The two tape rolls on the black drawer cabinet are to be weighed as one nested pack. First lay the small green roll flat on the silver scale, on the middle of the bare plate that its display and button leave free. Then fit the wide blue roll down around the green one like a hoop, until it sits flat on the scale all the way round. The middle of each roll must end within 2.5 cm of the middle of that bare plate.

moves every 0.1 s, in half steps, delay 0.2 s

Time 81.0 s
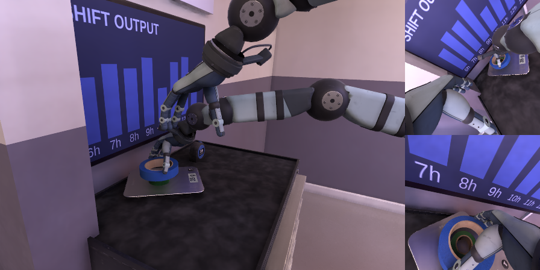C517 R469569410463591480454500589080t512479598i518594602m503595602r489594600e569517378 L498527354500600500589500454080t513510603i518411604m503411605r489410602e549474280

R504500499
hold
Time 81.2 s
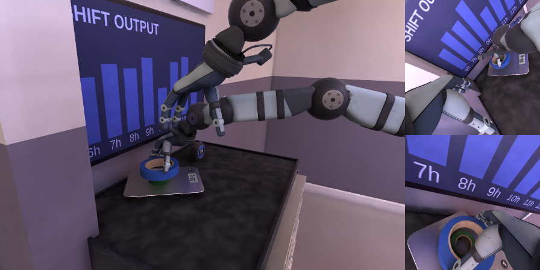C517 R469569410463591480454500589080t512479598i518594602m503595602r489594600e569517378 L498527354500600500589500454080t513510603i518411604m503411605r489410602e549474280

R503504497
R502512496t497512504m500493502
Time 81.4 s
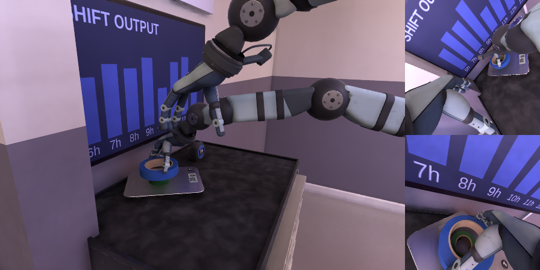C517 R469570410463591480454500589080t514480599i518595601m503596602r489594600e569517378 L498527354500600500589500454080t513510603i518411604m503411605r489410602e549474280

R505520496
R504522499
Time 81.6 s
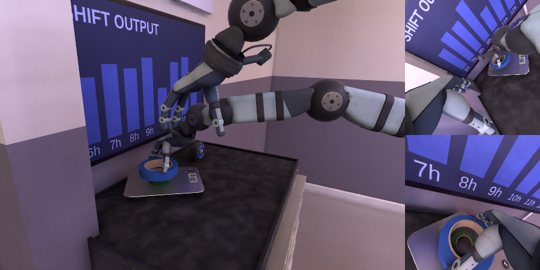C517 R468571410463591480453500589080t515481599i518596601m503596602r489594600e568518378 L498527354500600500589500454080t513510603i518411604m503411605r489410602e549474280

R504522499
R504516499
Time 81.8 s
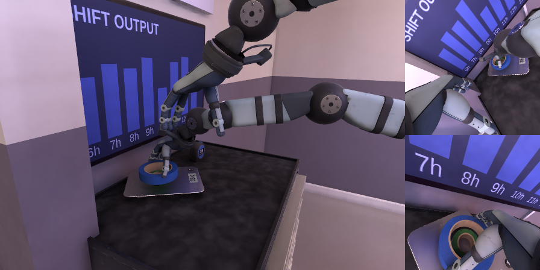C517 R468573409463591480453500589080t514480599i518595601m503596602r489594600e568519378 L498527354500600500589500454080t513510603i518411604m503411605r489410602e549474280

R506508498
hold
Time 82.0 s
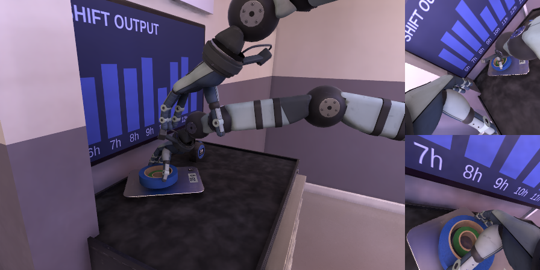C517 R468576409463591480453500589080t513480599i518595601m503596602r489594600e568521378 L498527354500600500589500454080t513510603i518411604m503411605r489410602e549474280

Rt497511504r502495502
hold
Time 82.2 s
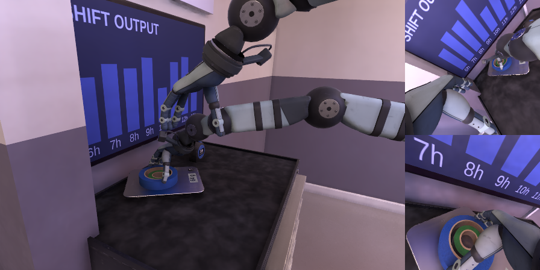C517 R468576409463591480453500589080t513480598i518595601m503596602r489594600e568521378 L498527354500600500589500454080t513510603i518411604m503411605r489410602e549474280

R506500501i499492503
Rt499505502i500497501m500497500r500498500
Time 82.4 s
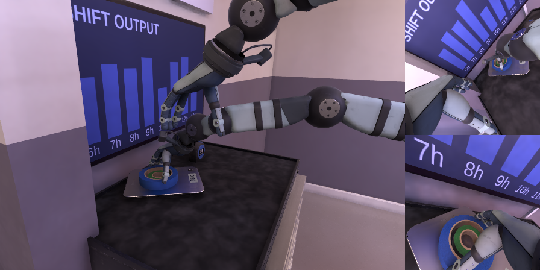C517 R468576409463591480454500589080t513480598i518595601m503596602r490594600e568521378 L498527354500600500589500454080t513510603i518411604m503411605r489410602e549474280

Rt500501500i500501500m500501500r500501499
Rt501500500i500501499m500501499
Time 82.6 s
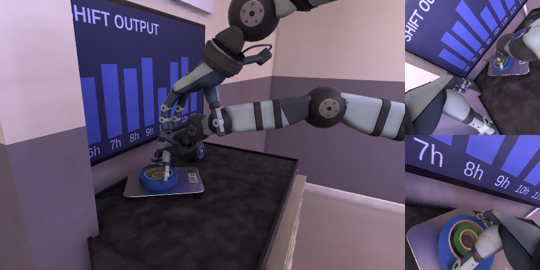C517 R468576409463591480454500589080t513479598i518595601m503595602r490593600e568521378 L498527354500600500589500454080t513510603i518411604m503411605r489410602e549474280

Rt500499499i500501499m500501499r500501499
R504498499i500501499m500501499r500501499
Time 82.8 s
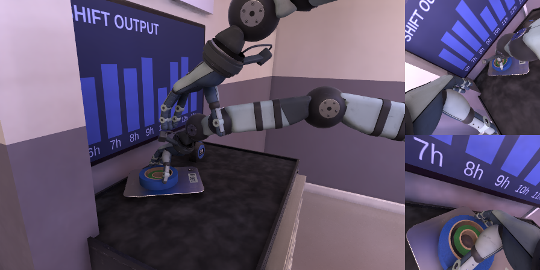C517 R468577409463591480454500589080t513479598i518597601m503597602r489595599e568521378 L498527354500600500589500454080t513510603i518411604m503411605r489410602e549474280

Rt499498498i500502498m500502498r500502499
Rt500495496i500506496m500506496r500507496
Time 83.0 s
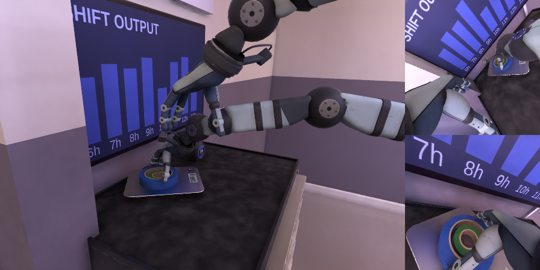C517 R468577410463591480454500589080t514478598i518597600m503598601r489595599e568521378 L498527354500600500589500454080t513510603i518411604m503411605r489410602e549474280

Rt499493494i500509494m500508494r500510494
Ri500509494m500508494r500510492
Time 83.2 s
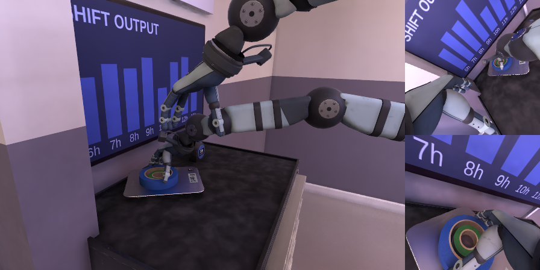C517 R468577410463591480454500589080t513477597i518598599m503599600r489596598e568522378 L498527354500600500589500454080t513510603i518411604m503411605r489410602e549474280

Ri500505496
hold
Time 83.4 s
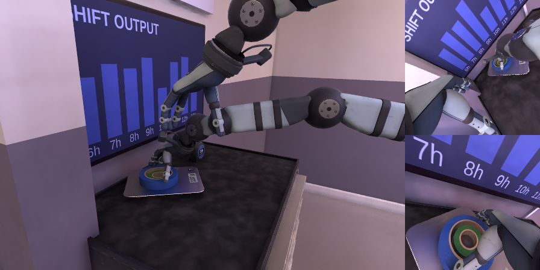C517 R468577410463591480454500589080t513472593i518604595m503604597r489603594e568522378 L498527354500600500589500454080t513510603i518411604m503411605r489410602e549474280

Rr500502499
R504488499t500501501
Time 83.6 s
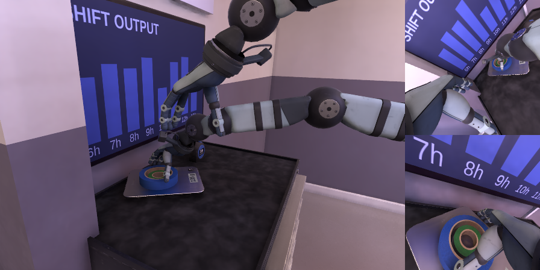C517 R468577410463591480454500589080t513471591i518607593m503607594r489607591e568522378 L498527354500600500589500454080t513510603i518411604m503411605r489410602e549474280

R507474499
R518456500
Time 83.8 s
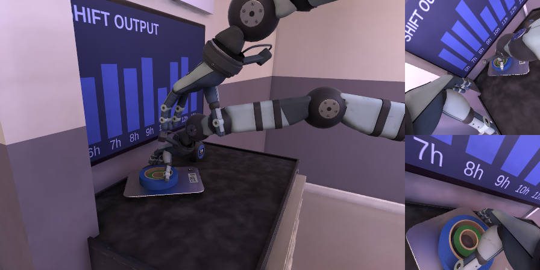C517 R468576409463591480454500589080t513471591i518607593m503608594r489608590e568521378 L498527354500600500589500454080t513510603i518411604m503411605r489410602e549474280

R534440501
R554436500
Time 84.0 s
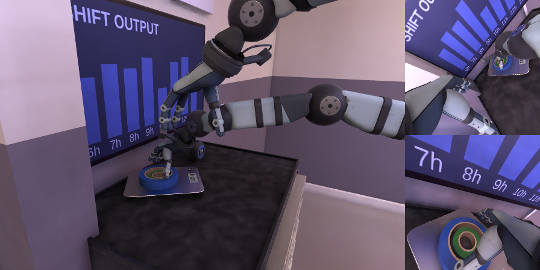C517 R469573409463591480453500589080t513471592i518607592m503608594r489608590e568520378 L498527354500600500589500454080t513510603i518411604m503411605r489410602e549474280

R575442501
R582448500
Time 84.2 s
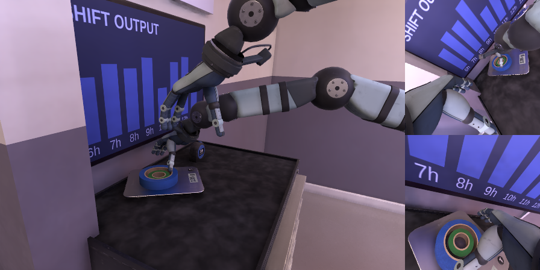C517 R472567410462591480453500589080t513472592i518607592m503608594r489608590e570511379 L498527354500600500589500454080t513510603i518411604m503411605r489410602e549474280

R578456501
R561468499
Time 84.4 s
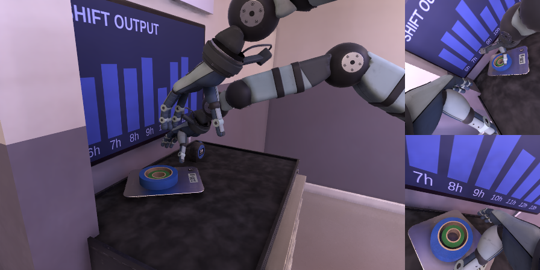C517 R481561410462591481453499589080t513472592i518607592m503608594r489608590e576499381 L498527354500600500589500454080t513510603i518411604m503411605r489410602e549474280

R543478499
R523486500
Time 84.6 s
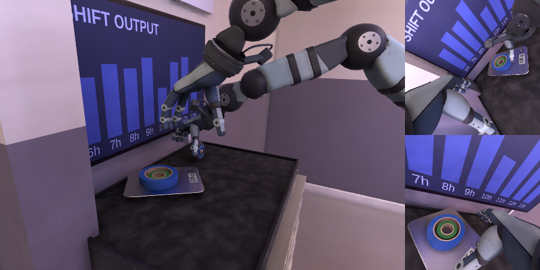C517 R489556410462590481453499589080t513472592i518607592m503608594r489608590e583490382 L498527354500600500589500454080t513510603i518411604m503411605r489410602e549474280

hold
hold
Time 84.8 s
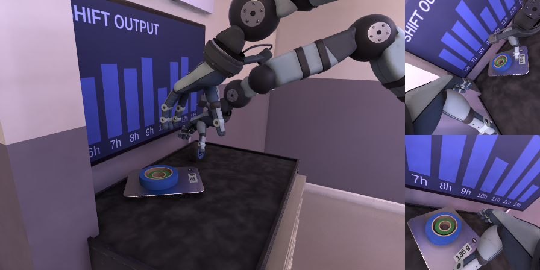C517 R492554410462591481453500588080t513472592i518607592m503608594r489608590e587486382 L498527354500600500589500454080t513510603i518411604m503411605r489410602e549474280

hold
hold
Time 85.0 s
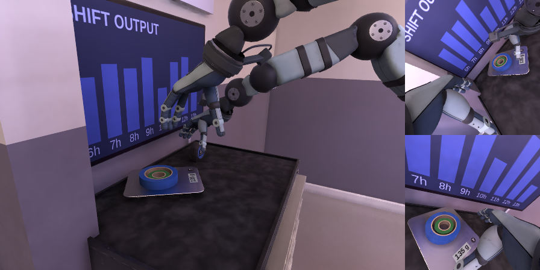C517 R493554410463591480453500588080t513472592i518607592m503608594r489608590e588485382 L498527354500600500589500454080t513510603i518411604m503411605r489410602e549474280

hold
hold
R500498497
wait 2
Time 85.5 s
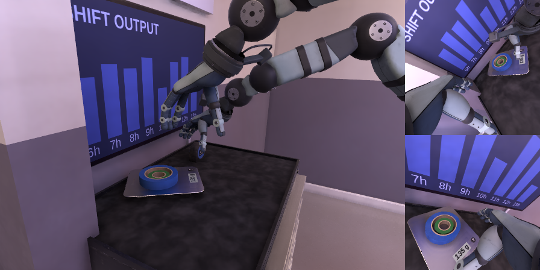C517 R493554410463591480453500588080t513472592i518607592m503608594r489608590e588485382 L498527354500600500589500454080t513510603i518411604m503411605r489410602e549474280

hold
hold
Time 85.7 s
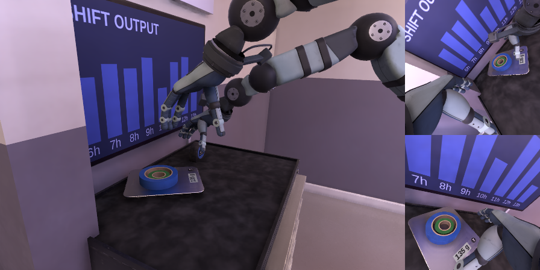C517 R492554409463591480453500588080t513472592i518607592m503608594r489608590e587485382 L498527354500600500589500454080t513510603i518411604m503411605r489410602e549474280

hold
hold
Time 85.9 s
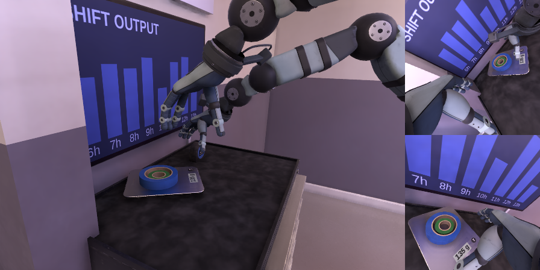C517 R492554409463591480453500588080t513472592i518607592m503608594r489608590e587485382 L498527354500600500589500454080t513510603i518411604m503411605r489410602e549474280

hold
hold
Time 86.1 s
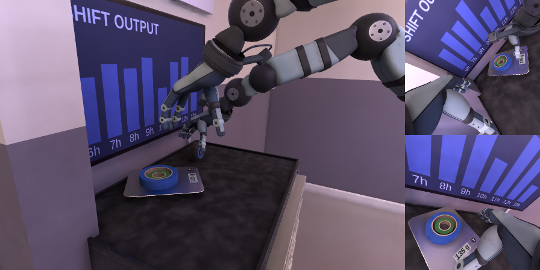C517 R492554409463591480453500588080t513472592i518607592m503608594r489608590e587485382 L498527354500600500589500454080t513510603i518411604m503411605r489410602e549474280

hold
hold
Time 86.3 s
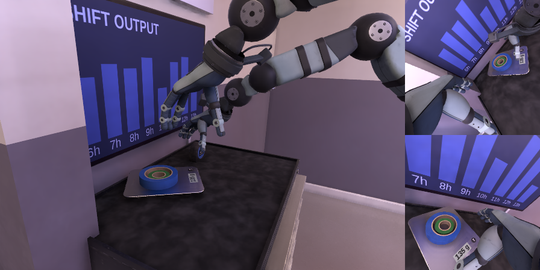C517 R492554409463591480453500588080t513472592i518607592m503608594r489608590e587485382 L498527354500600500589500454080t513510603i518411604m503411605r489410602e549474280

hold
hold
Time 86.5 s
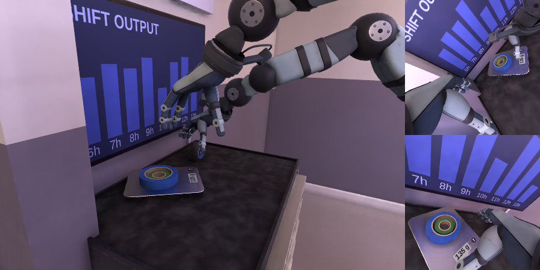C517 R492554409463591480453500588080t513472592i518607592m503608594r489608590e587485382 L498527354500600500589500454080t513510603i518411604m503411605r489410602e549474280

done
